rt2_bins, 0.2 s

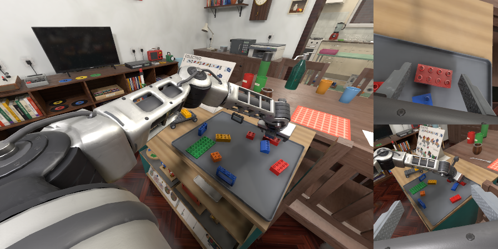R 340 -134 381, 51 77 -38, 85 -53 4, 110. L 686 126 50, 64 0 -77, 0 -100 0, 77. Base. Head 46 36. Camera 101 63 430, 56 58 -59, 72 -70 0

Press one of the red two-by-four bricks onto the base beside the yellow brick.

0 128 128 128 128 128 128 0 131 128 115 128 128 129 76 128 128 128 128 128
